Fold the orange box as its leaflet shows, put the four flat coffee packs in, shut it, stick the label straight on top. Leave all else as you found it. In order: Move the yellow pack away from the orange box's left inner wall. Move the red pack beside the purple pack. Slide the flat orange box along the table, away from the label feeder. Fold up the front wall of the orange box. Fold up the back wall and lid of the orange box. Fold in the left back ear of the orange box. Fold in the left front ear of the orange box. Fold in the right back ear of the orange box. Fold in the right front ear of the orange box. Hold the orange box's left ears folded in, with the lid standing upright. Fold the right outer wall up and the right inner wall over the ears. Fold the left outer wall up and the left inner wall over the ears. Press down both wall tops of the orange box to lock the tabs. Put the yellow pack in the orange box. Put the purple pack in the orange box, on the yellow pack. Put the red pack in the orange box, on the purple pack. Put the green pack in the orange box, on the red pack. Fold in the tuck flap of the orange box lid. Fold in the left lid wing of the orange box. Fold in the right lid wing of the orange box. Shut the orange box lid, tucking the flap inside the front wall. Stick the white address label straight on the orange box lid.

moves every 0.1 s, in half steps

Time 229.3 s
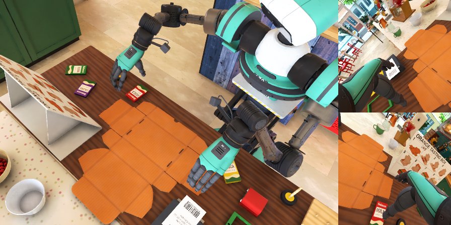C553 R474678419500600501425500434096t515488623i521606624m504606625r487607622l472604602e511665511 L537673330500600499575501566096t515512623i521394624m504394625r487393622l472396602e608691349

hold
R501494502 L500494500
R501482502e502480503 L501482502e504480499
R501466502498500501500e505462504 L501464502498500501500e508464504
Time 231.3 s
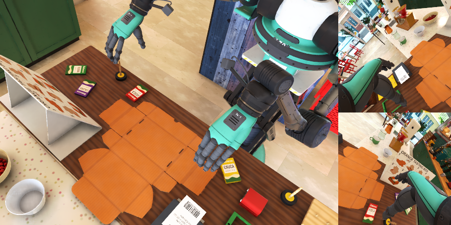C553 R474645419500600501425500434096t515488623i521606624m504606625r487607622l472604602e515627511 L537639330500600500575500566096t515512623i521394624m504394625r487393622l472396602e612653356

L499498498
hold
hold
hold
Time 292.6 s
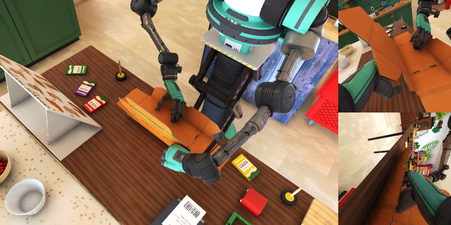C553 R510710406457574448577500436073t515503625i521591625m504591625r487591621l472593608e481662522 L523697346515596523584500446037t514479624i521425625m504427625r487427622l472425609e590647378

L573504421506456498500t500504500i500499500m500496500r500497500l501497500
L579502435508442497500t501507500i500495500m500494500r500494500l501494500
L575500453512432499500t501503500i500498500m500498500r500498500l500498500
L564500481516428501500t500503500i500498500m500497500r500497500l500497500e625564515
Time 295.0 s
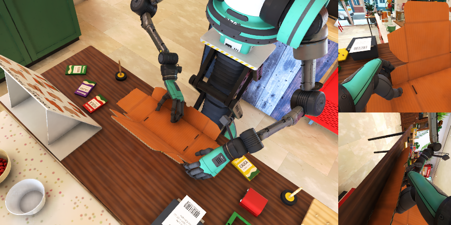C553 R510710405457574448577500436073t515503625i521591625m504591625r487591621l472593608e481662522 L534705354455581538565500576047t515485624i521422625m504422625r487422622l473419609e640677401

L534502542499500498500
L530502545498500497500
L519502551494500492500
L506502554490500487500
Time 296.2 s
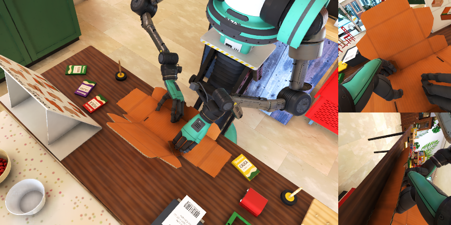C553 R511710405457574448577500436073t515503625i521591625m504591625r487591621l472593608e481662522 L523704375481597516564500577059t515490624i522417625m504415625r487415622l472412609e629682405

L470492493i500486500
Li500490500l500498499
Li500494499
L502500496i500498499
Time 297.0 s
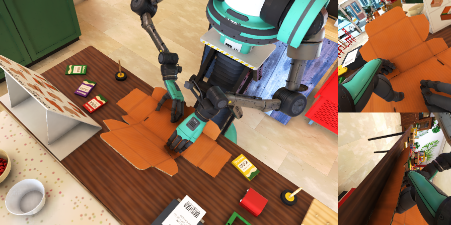C553 R510710405457574448577500436073t515503625i521591625m504591625r487591621l472593608e481662522 L520703374483597515565500576072t515496624i521407625m504411625r487410622l473411609e624681404

L501500494i499503500
Li499503501
hold
hold
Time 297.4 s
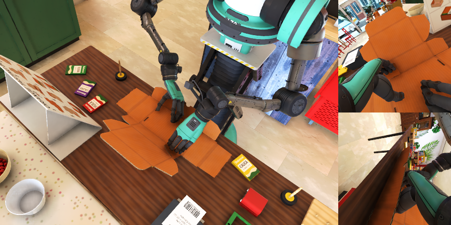C553 R511710405457574448577500436073t515503625i521591625m504591625r487591621l472593608e481662522 L521702374483597515565500576071t515496624i521410626m504411625r487410622l472408608e624681404

L536512498506498508500t500499500m500501500l500501500
L572522495512498516500t500493500i500506500m500507500r500506500l500507501
L594520478520500523500t500488500i501510500m500512500r500511500l500509501
L590504456522500526500t500497500i501500500m500501500r500505500l500503500
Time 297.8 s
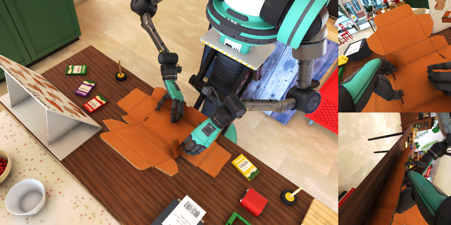C553 R510710406457574448577500436073t515503625i521591625m504591625r487591621l472593608e481662522 L534705372472593523565500576055t515488624i521418626m504419626r487418622l472416609e639681407

L586492444519500521500t501485499i500505500m500503500r500504500l500503500
L583488447513500513500t501480497i499509499m500504499l500501500
L583484454t501486498i500509499m500505499r500501500l500501500
L584484466504498502500t500504501i500500499m500500499r500499500l500498500
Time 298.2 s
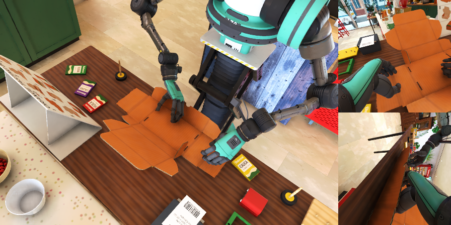C553 R510710405457574448577500436073t515503625i521591625m504591625r487591621l472593608e481662522 L550702364464589530565500576034t516472622i521425625m504422625r487419622l472417609e656674407

Ri512510499 L576490500502498503500t499518502i500491500m500494500r500496500l500496500
L565500539504500505500t499511502i500497501m500500501r500502500l500502500
L556504563506500505500t499510500i500495501m500496501r500498500l500498500
L555506566506500505500t500503500i500499500m500499500r500500499l500500499
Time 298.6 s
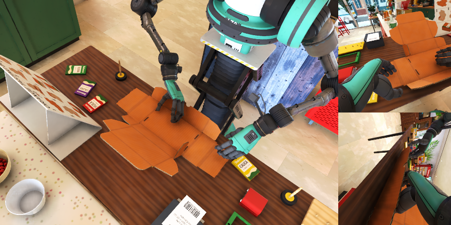C553 R511710405457574448577500436073t515503625i521590625m504591625r487591621l472593608e481662522 L562701370461587531564501577053t515486625i521419626m504419625r487418622l472416610e670667415

L554506564506500505500t500508500i500494500m500493500r500493499l501496500
L554506564505500504500t500503500i500498500m500498500r500498500l500498500
L551506567506500505500t500506500i500495500m500495500r500494500l500495500
L541508567506502505500l500496499
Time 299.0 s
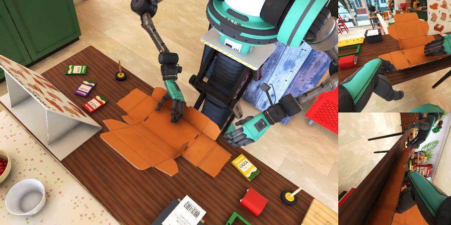C553 R511710405457574448577500436073t515503625i521590626m504591625r487591621l472593608e481662522 L573702386457584535564501577066t515493625i521413626m504413625r487412622l472410609e680660431

L503516563506502505500m500497500e508494557
L463522551506502505500
L446516511505500504500i500499500
L451508472
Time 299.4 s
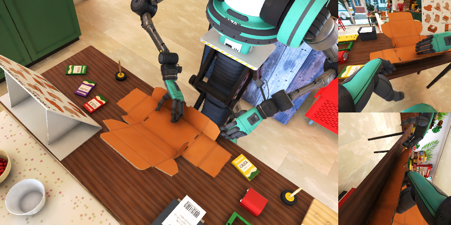C553 R511710406457574448577500436073t515503625i521591626m504591625r487591621l472593608e481662522 L568704394455581537564500577069t515495625i521411626m504411625r487410621l473408608e679663438

L456502453
Ri506507499 L456502453499500498500
Rt500507500i501498500m500498500 L449500463495500494500
Rt501515500i500493500m500496500 L442500477490500487500
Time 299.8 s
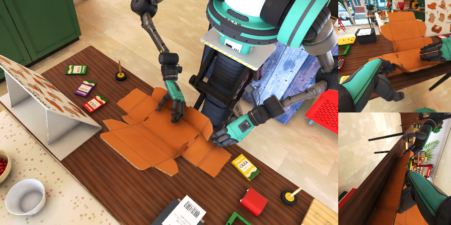C553 R511711406457574449577500436071t515504625i519590625m504590625r487591621l472593608e481662522 L559705386457582537564500577069t515496625i521411626m504411625r487410621l473408608e670671428

Rt501516500i502492501m500495500 L436500496484502482500
Rt501508500i504496501m500498500 L437502516479502476500
Rt501499500i504499501m500501500 L443500534479500476500i501498499
Rt500494500i504500500 L450498546480500477500
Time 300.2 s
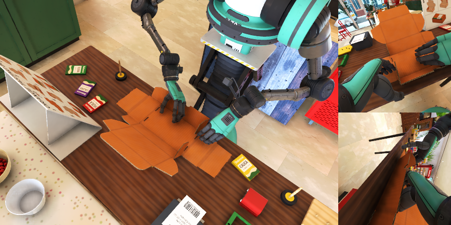C553 R512711405457574449578501437056t515516625i516587625m504587625r487591621l472593608e481663521 L547705389471593524564500577070t515496625i521411625m504411625r487410621l473408608e657679423

Rt500492500i504501500m500502500 L466496554485500481500
Rt500493500i505501501m500502500 L481492557488500484500
Rt501494500i505501501 L498488560490500487500
Ri505501501 L504486555491502492500i501502501
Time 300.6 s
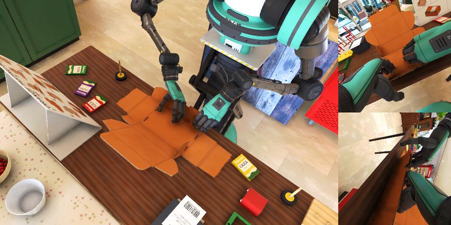C553 R512711406457574449578501437065t515508625i516588625m504589625r487591621l472593608e481663521 L544704399480597516564500577071t515496625i521408625m504411625r487410621l473408608e650683426

Rt500495499i502502500m500501500 L505490536495502494500
Ri503503500m500501500 Li500503501
Rt500496499i504503500
Rt501497500i506503501
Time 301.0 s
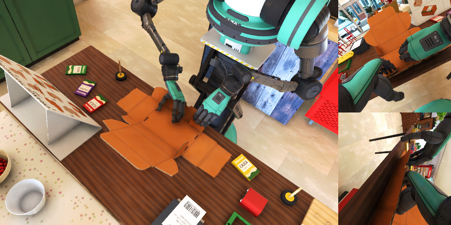C553 R512711406457575449577501437071t514503624i515589624m503590625r487591621l472593608e481663521 L545702403483598514564501577070t515496625i522410626m504410625r487410621l473408608e649684428

Rt501499500i506504501 Li500502500
R493500498510502500500i507504501 L493486490i499500500r501504500l500504501
R489462496510504493500i508504501 L483458478502500499500t500493500i499503500m500502500r501505500l500505501
R482426496517504482500t500501500i508502500 L475430471503506498500
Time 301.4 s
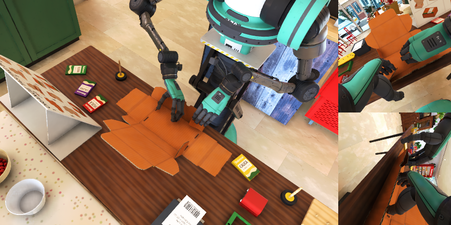C553 R511709406458577452577501436074t515502624i521592625m504590625r487591621l472593608e479661521 L544699402483598514564500577069t515495625i521411626m504411625r488413621l473412609e646685426

R468406502530506470500i503499500 L475418477504518495500t500493500i500504500m500503500r500501500l499500500
R454414510538516458500t500503500i499496500m500498500r500497500l500497501 L474434479498538497500t500493500i500505500m500504500l500499500
R443430518537532449500t500507500i497498500 L470464477488562501500t501492500i500506500m500505500
R436450521533546444500t500517500i497493501m500495500r500495500l500495501 L467492473484578505500t500503500i500501500m500502500r500501500l500501500
